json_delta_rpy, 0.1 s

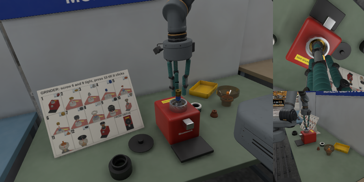R 422 186 222, 0 0 -100, -97 24 0, 31. Base. Camera -139 465 542, 88 -18 -44, -25 -96 -12

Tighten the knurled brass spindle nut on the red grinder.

{"arm": {"rotation": {"roll": 0.0, "pitch": 0.0, "yaw": 13.0}}}
